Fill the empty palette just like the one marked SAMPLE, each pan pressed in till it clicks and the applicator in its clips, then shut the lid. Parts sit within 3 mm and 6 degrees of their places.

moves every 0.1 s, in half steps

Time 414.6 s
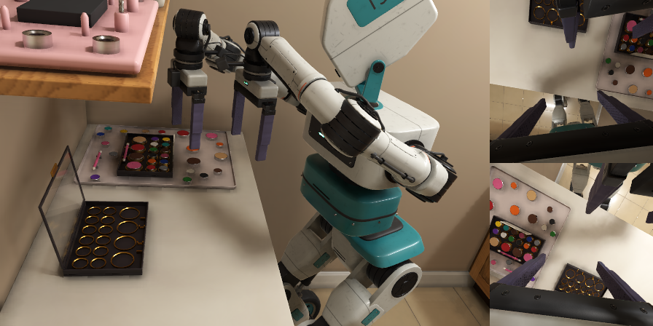C529 R475621490500600500543500410128e492586555 L514621484500600500457500590128e555577425

hold
R496514509e499500514
R489534522e497498535
R484556528e496498548
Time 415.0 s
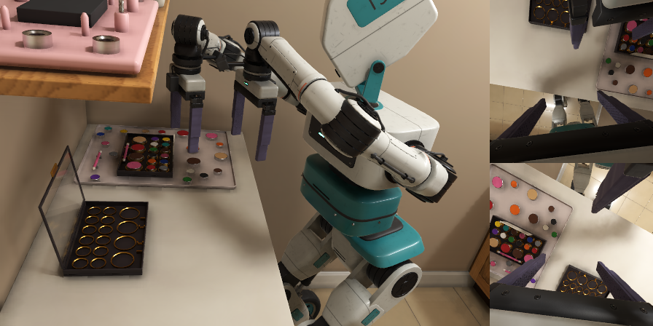C529 R473626493500600500543500410128e492586559 L514621484500600500457500590128e555577425

R487576527e497502551
R491588522e492518542
R494590515
R494580509
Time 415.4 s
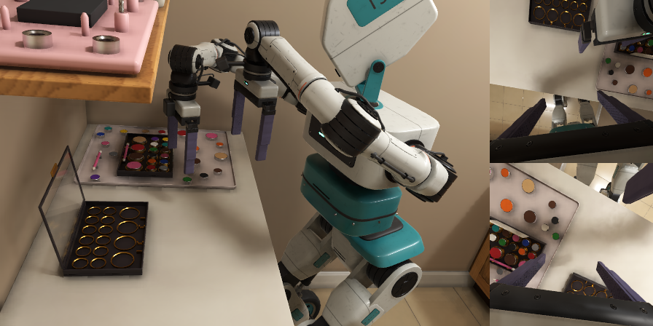C529 R471645497500600500543500410128e491590568 L514621484500600500457500590128e555577425

R496564505
R499540502
R500516500
hold
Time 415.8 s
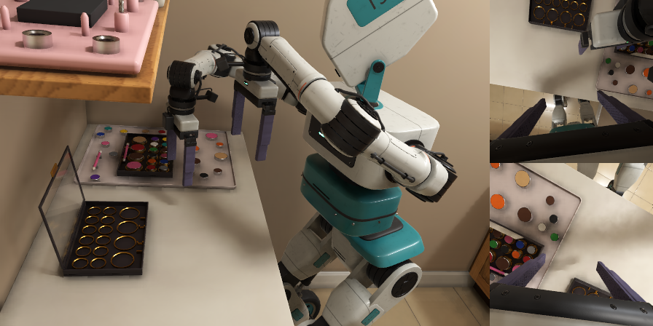C529 R471652497500600500543500410128e489595570 L514621484500600500457500590128e555577425

hold
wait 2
R500494500 L500494500
R500482500e502478501 L500482500e500482500
R500464500e500460500 L500466500e500464500
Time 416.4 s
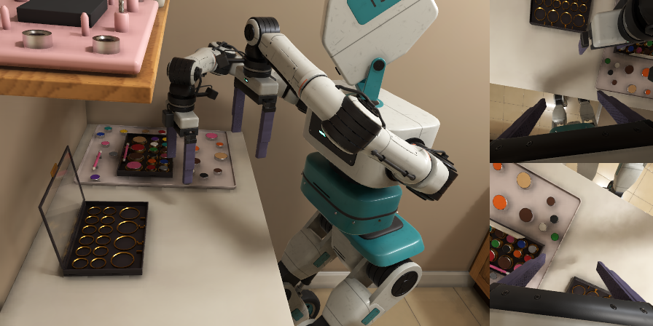C529 R471649497500600500543500410128e489593569 L513618484500600500457500590128e555575426

R502452501e500454500 L500452500e500454500
R502448501e501454498 L500448500e501454503
R500454500e501456498 L500454500e501456503
R500460500e501460498 L502458501e500460500
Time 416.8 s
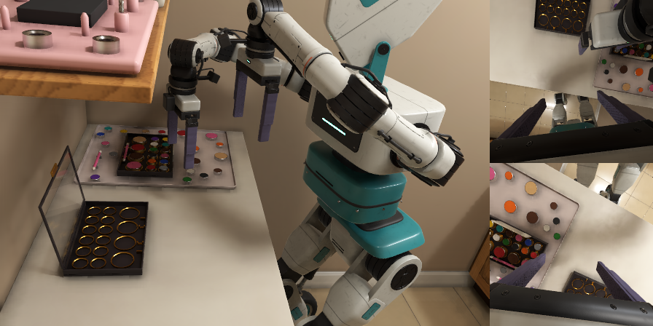C529 R471638497500600500543500410128e490582569 L514607484500600500457500590128e555565426

R500464500e500462500 L500464500e498462499
R500474500e497466501 L500474500e497466497
hold
hold
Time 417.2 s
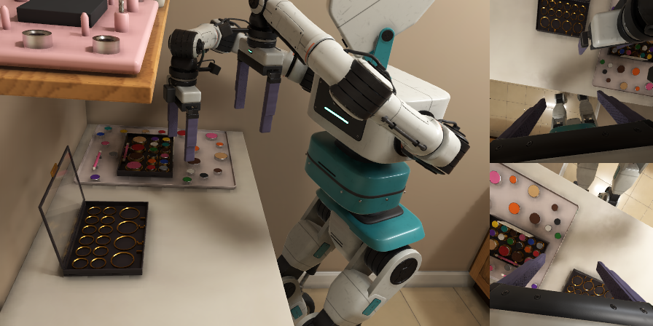C529 R471634497500600500543500410128e489576570 L514603484500600500457500590128e555559425

hold
hold
hold
B500500501
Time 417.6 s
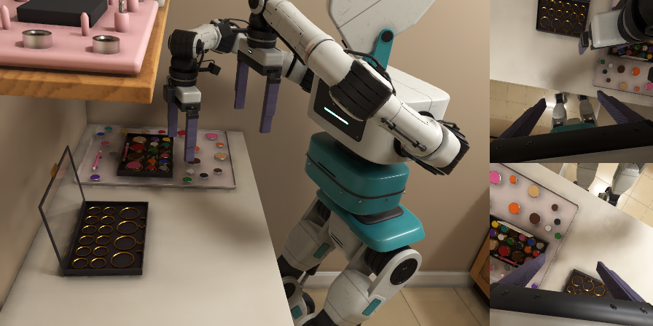C529 R471634497500600500543500410128e489576570 L514603484500600500457500590128e555559425

B500500505
B500500512
L500500500 B500500520
B500500528
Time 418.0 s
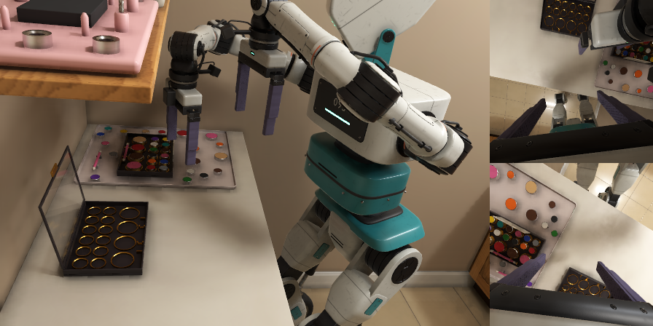C529 R472634492500600500547500412128e488576566 L515603480500600500453500588128e558559424

R501500498 B500500536
L501500498 B500500543
B500500550
B500500556
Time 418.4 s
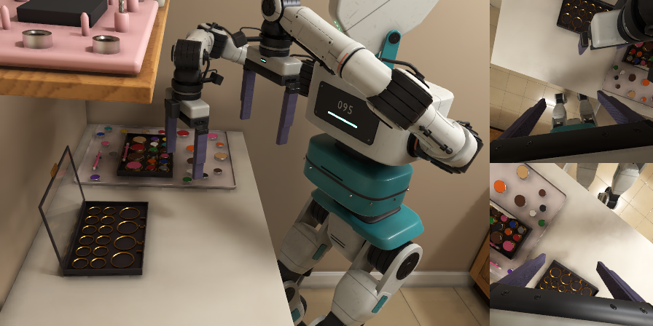C529 R477634474500600500559500419128e482576551 L521603468500600500441500581128e570559419

B500500561
R501500498 B500500566
L501500498 B500500570
B500500574
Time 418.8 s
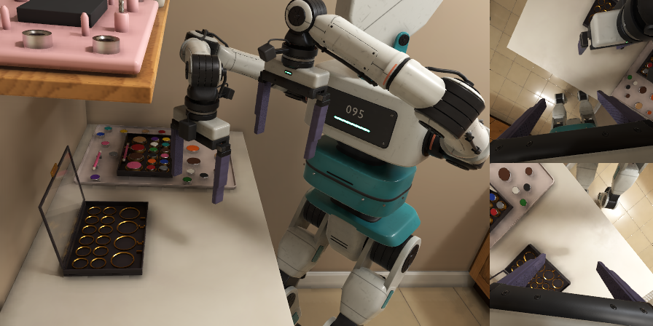C529 R488634449500600500574500433128e478576526 L532603453500600500426500567128e590559415

B500500578
B500500581
B500500582
B500500583
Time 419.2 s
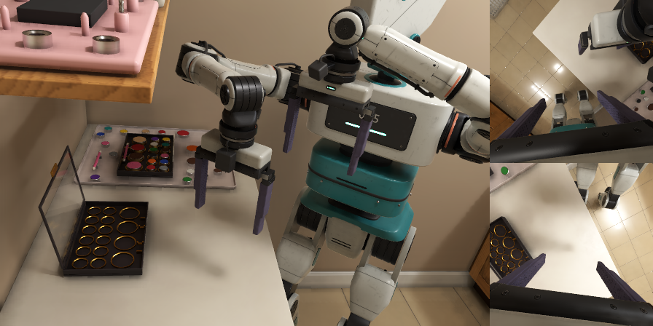C529 R508634423500600500588500453128e479576496 L550603437500600500412500547128e615559415

B500500583
B500500582
B500500581
B500500579
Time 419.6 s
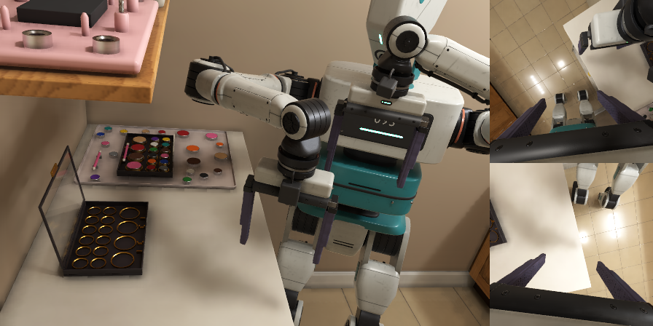C529 R533634403500600500597500476128e487576466 L571603427500600500403500524128e639559421

B500500576
B500500573
B500500569
B500500564
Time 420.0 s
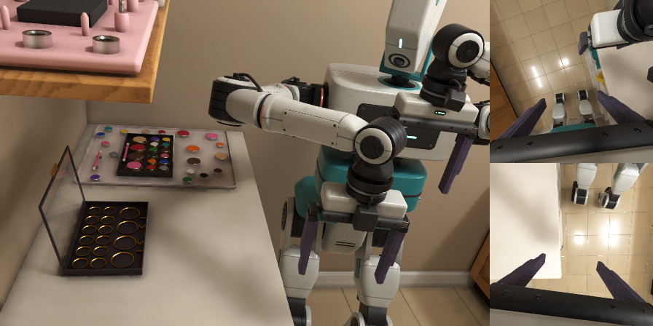C529 R559634391500600500600500498128e501576442 L590603423500600500400500502128e659559432

B500500558
B500500552
R498500499 B500500546
B500500539
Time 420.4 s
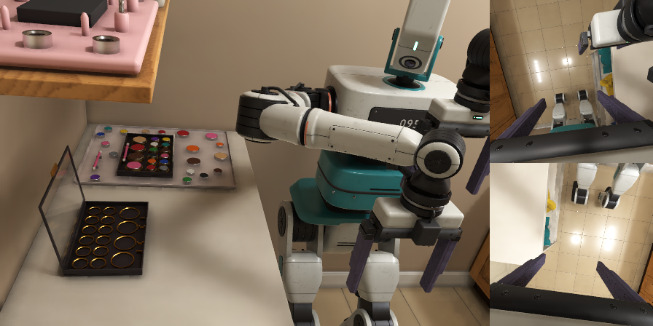C529 R579634386500600500599500513128e514576427 L605603422500600500401500487128e672559442

L497500501 B500500532
B500500524
B500500516
R497500501 L498500499 B500500509
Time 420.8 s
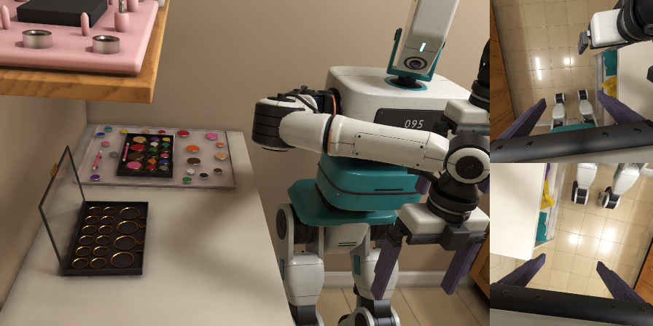C529 R587634384500600500598500520128e521576420 L611603423500600500402500480128e677559448

B504500503
B516500500
B532500499
B545500500
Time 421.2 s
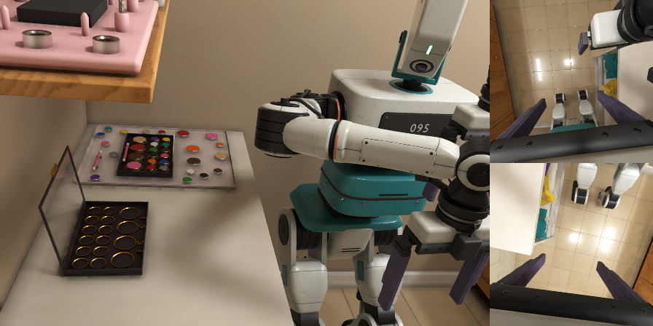C529 R589633376500600500598500520128e523576413 L612603414500600499402500480128e678559442

B551500500
B550500500
B541500500
B528500500
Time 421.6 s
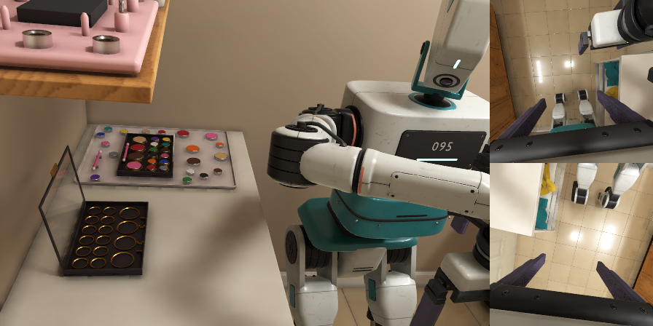C529 R593634355500600500598500520128e527576393 L616603393500600500402500480128e683559421

hold
B501500497
R499496504 B499500490
B501500481
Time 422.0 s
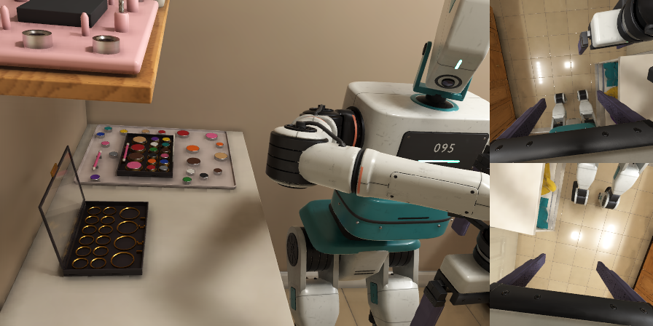C529 R591633355500600500598500518128e526576391 L615603393500600500402500482128e682559417

B503500474
B504500467
R497500501 B505500460
L498500499 B505500453
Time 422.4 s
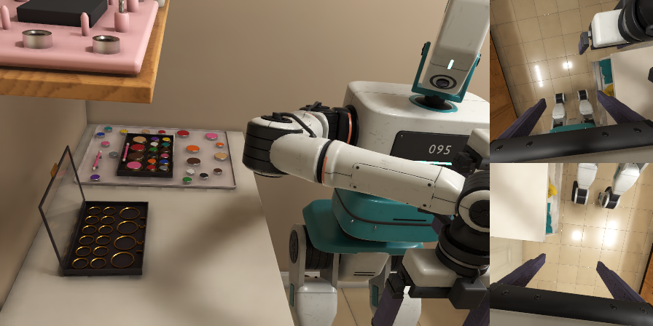C529 R577634356500600500600500507128e517576398 L605603390500600500400500493128e676559409

B506500447
B507500441
B507499436
B507499431
